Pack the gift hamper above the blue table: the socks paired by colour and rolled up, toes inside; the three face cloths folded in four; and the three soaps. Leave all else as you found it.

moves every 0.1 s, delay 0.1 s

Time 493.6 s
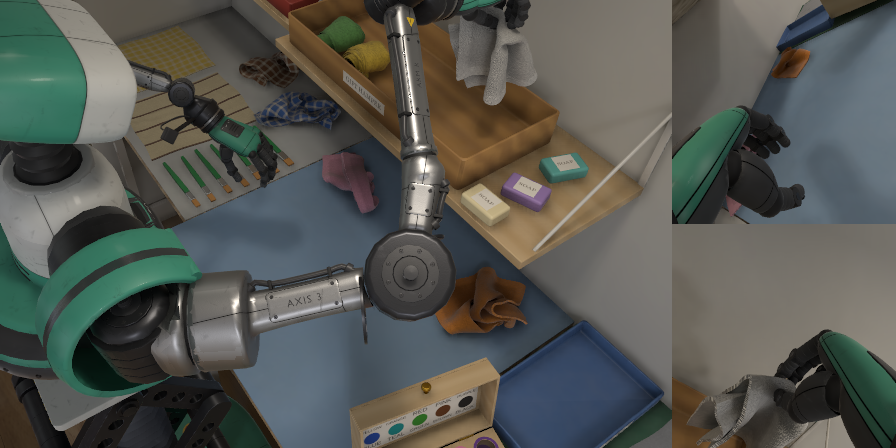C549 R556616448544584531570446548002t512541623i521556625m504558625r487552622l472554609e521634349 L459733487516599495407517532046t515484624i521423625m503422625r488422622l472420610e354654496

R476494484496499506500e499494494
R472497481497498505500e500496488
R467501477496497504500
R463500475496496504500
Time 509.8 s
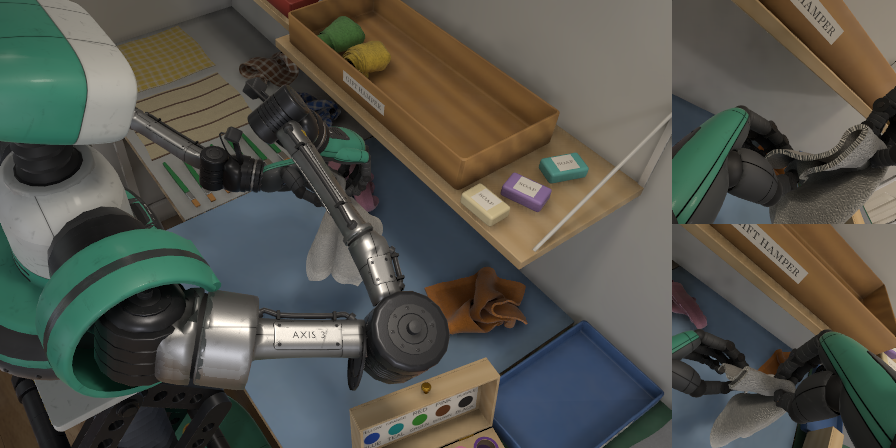C549 R504682430500600500583500556001t512540623i521556625m504558625r487552622l472554609e522663346 L503702442574520436434501425015t515467624i521438625m504437625r488442622l472440609e379683495

hold
hold
hold
hold
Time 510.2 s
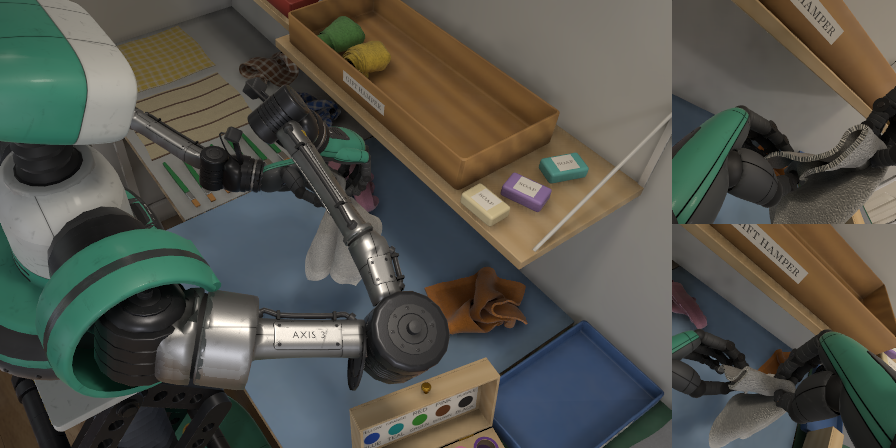C549 R504682430500600500583500556001t512540623i521556625m504558625r487552622l472554609e522663346 L503702442574520436434501425016t515468624i521437625m504437625r488442622l472440609e379683495

hold
hold
hold
hold
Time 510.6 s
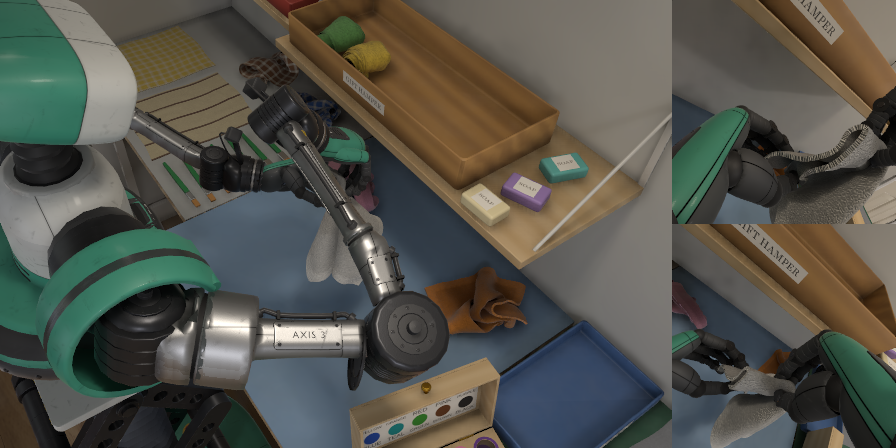C549 R504682430500600500583500556001t512540623i521556625m504558625r487552622l472554609e522663346 L503702442574520436434501425016t515468624i521437625m504437625r488442622l472440609e379683495

hold
hold
hold
hold
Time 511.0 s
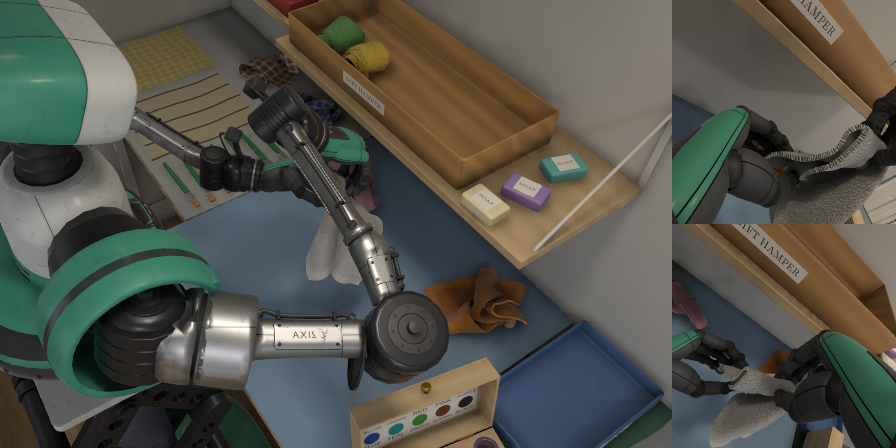C549 R504682430500600500583500556001t512540623i521556625m504558625r487552622l472554609e522663346 L503702442574520436434501425016t515468624i521437625m504437625r488442622l472440609e379683495

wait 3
Lt500499500
Lt500495499i500503500m500502500
Lt501490498i500505499m500503499
Lt501488497i500506498m500503499
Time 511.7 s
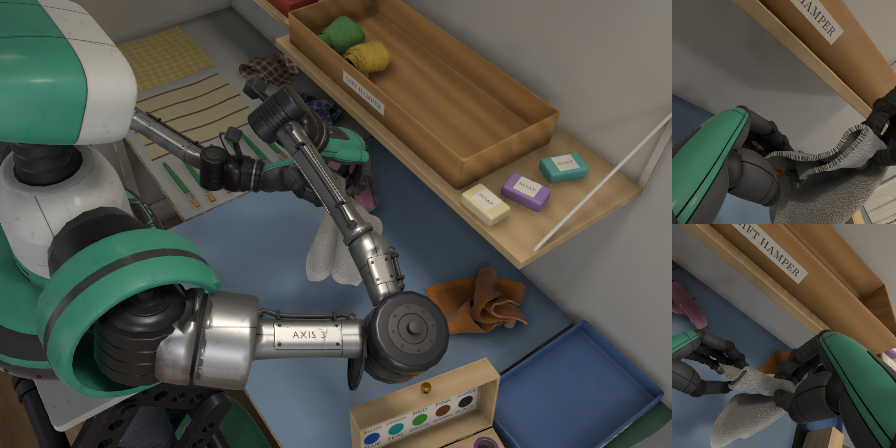C549 R504682430500600500583500556001t512540623i521556625m504558625r487552622l472554609e522663346 L503702442574520436434501425009t515463623i521440625m504438625r488442622l472440609e379683495

Li500505498m500503499r500501500l500501500
Lt501493498i500505499
Lm500502500r500502500l500502500
hold
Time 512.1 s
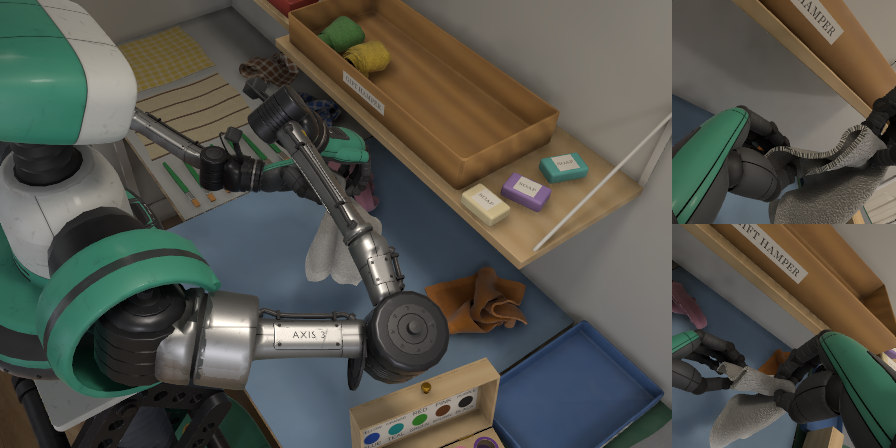C549 R504682430500600500583500556001t512540623i521556625m504558625r487552622l472554609e522663346 L503702442574520436434501425004t516460622i521441625m504441624r488443622l472441609e379683495

Lt500493498i499506499m500502500r500502500l500502500
Lt500492497i499506498
Lm500502499
Lt501491497i500507498m500502499r500501500l500501500
hold
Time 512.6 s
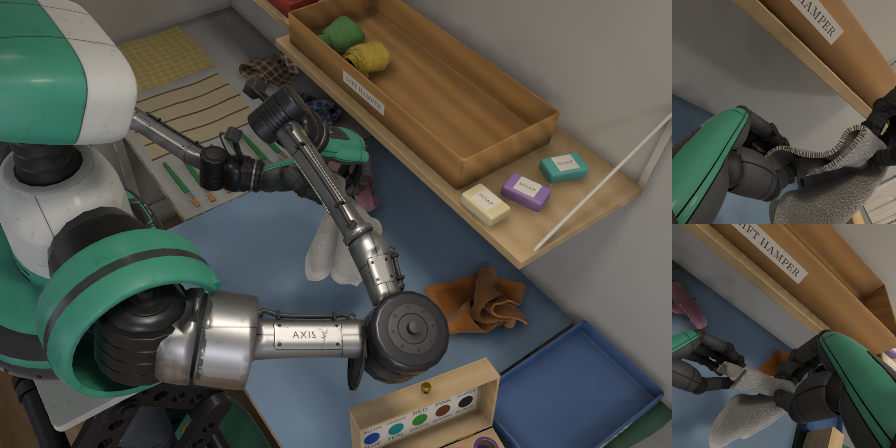C549 R504682430500600500583500556001t512540623i521556625m504558625r487552622l472554609e522663346 L503702442574520436434501425003t516460623i520441625m504442624r488445622l472443609e379683495

hold
Lm500502500
Lr500501500
Ll500501500
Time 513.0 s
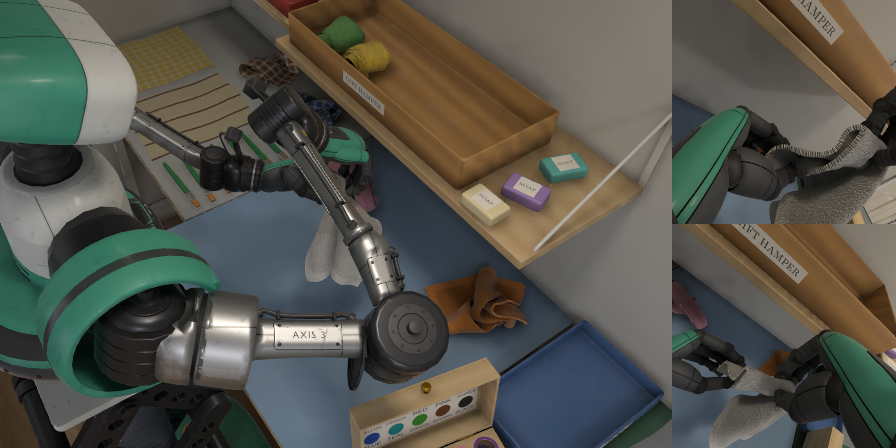C549 R504682430500600500583500556001t512540623i521556625m504558625r487552622l472554609e522663346 L503702442574520436434501425003t516460623i521442625m504443624r488446622l472444609e379683495

L500499501t501490497
L500499503i500507498m500502499
L500498505
L499497507i499508497m500503499r500501500l501501500
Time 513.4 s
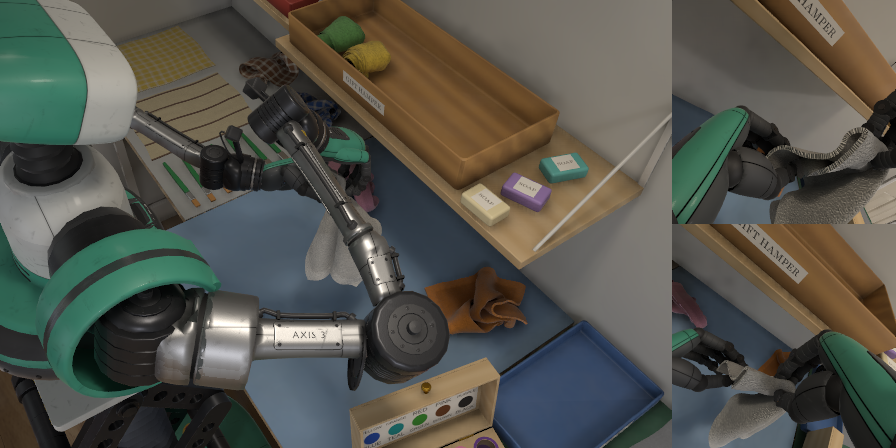C549 R504682430500600500583500556001t512540623i521556625m504558625r487552622l472554609e522663346 L503702443574520436434501425002t516459623i521441625m504443624r488446622l472445609e379683496

L499497509t500490496
L499497510
L499497509
L499497507
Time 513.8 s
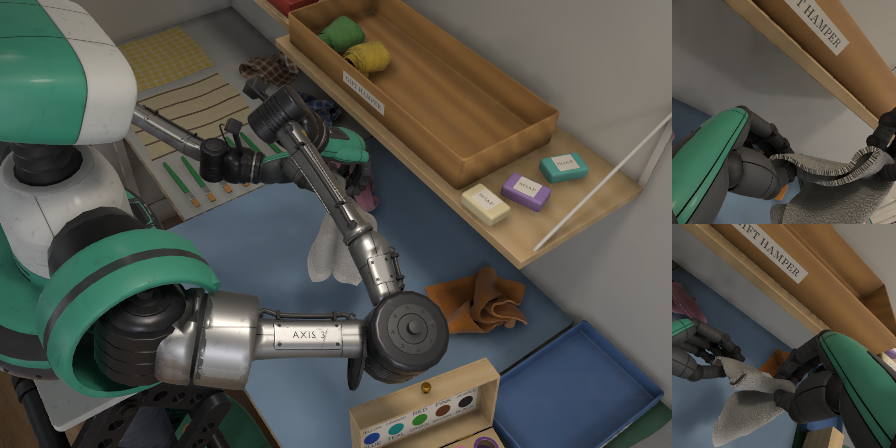C549 R504682430500600500583500556002t512540623i521556625m504558625r487552622l472554609e522663346 L502701447574520436434501425002t516459623i520442625m504444624r488447622l473445609e377680496

L500498505
L500499503
hold
hold
